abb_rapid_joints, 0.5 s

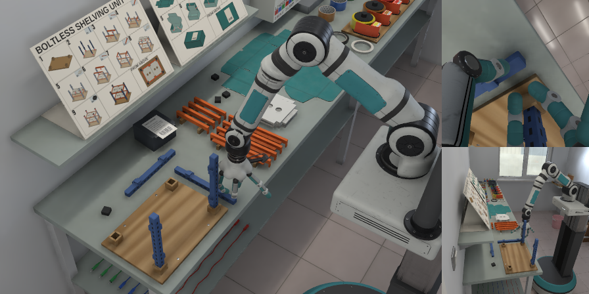R joints -13 50 110 4 18 -78, 527 114 67, 3 3 -100, 3 100 3, 31, tips 0 -24 147, 112 -36 129, 13 19 146, -14 18 146, -111 -36 131. Torso joints 874. Base. Camera -102 1121 1417, 40 -59 -70, -82 -57 1
MoveAbsJ [-13.1,50.2,110.0,3.5,17.8,-78.4], vmax, fine, tool0;
g_MoveTo 30.7;
Set_thumb [0.0,-23.7,146.6];
Set_index [112.3,-36.5,129.0];
Set_middle [13.5,19.1,146.4];
Set_ring [-13.8,18.4,146.3];
Set_little [-111.1,-36.3,130.7];
Set_torso [873.8];
Set_base [0.0,0.0,0.0];

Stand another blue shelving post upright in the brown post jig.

MoveAbsJ [-13.4,54.7,104.0,0.2,20.8,-76.0], vmax, fine, tool0;
g_MoveTo 30.8;
Set_thumb [0.0,-23.9,146.3];
Set_index [112.6,-36.5,128.7];
Set_middle [13.6,19.4,146.6];
Set_ring [-14.1,18.7,146.5];
Set_little [-113.2,-36.9,128.7];
